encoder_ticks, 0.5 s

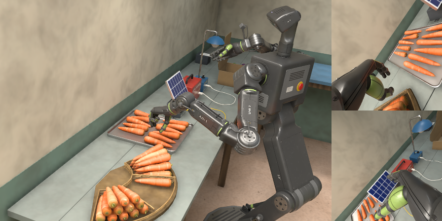R joints 82 33 -62 138 -133 91 -30, 415 10 388, 30 82 -49, 86 -45 -24, 96, tips 15 -12 123, 21 106 124, 4 106 125, -13 107 122, -28 104 102. L joints -48 33 65 127 65 -63 -15, 249 529 158, 15 15 -98, -98 -8 -17, 34, tips 14 -22 124, 24 -71 125, 6 -71 125, -10 -40 66, -22 -39 60. Torso joints 461. Base. Camera -881 1528 915, 67 -62 -41, -64 -76 9
2979,2424,1337,3614,532,3088,1703,96,15,-12,123,21,106,124,4,106,125,-13,107,122,-28,104,102,1504,2420,2784,3493,2792,1326,1873,34,14,-22,124,24,-71,125,6,-71,125,-10,-40,66,-22,-39,60,461,0,0,2048

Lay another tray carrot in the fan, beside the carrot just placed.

2979,2425,1338,3614,533,3088,1702,96,15,-12,123,21,106,124,4,106,125,-13,107,122,-28,104,102,1532,2532,2724,3382,3007,1307,1659,34,15,-23,124,24,-71,125,6,-71,125,-10,-40,66,-21,-39,59,461,0,0,2048
